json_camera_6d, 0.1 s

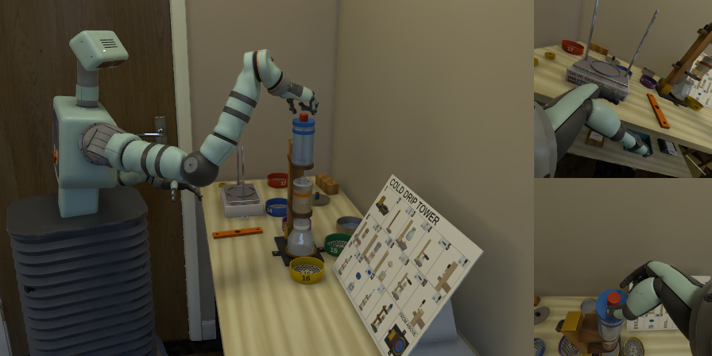R 100 -180 1401, 13 52 84, 97 10 -22, 25, tips 12 14 104, 13 65 106, 6 37 61. L -278 70 1807, 45 64 -62, -84 8 -53, 81, tips 13 10 103, 18 -89 104, 3 -90 105. Base. Camera 1570, 0 -94 -35
{"right": {"position": [0.100, -0.180, 1.401], "rotation": [0.198, -0.846, 0.496, 0.971, 0.100, -0.218], "gripper": 0.025, "thumb": [0.012, 0.014, 0.104], "index": [0.013, 0.065, 0.106], "middle": [0.006, 0.037, 0.061]}, "left": {"position": [-0.278, 0.070, 1.807], "rotation": [0.293, -0.761, -0.578, -0.842, 0.081, -0.534], "gripper": 0.081, "thumb": [0.013, 0.010, 0.103], "index": [0.018, -0.089, 0.104], "middle": [0.003, -0.090, 0.105]}, "base": [0.000, 0.000, 0.000]}

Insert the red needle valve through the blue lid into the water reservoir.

{"right": {"position": [0.082, -0.189, 1.375], "rotation": [0.198, -0.846, 0.495, 0.971, 0.100, -0.218], "gripper": 0.025, "thumb": [0.012, 0.013, 0.104], "index": [0.013, 0.065, 0.106], "middle": [0.006, 0.037, 0.062]}, "left": {"position": [-0.278, 0.070, 1.806], "rotation": [0.293, -0.761, -0.578, -0.842, 0.081, -0.533], "gripper": 0.081, "thumb": [0.013, 0.010, 0.103], "index": [0.018, -0.089, 0.104], "middle": [0.003, -0.090, 0.105]}, "base": [0.000, 0.000, 0.000]}
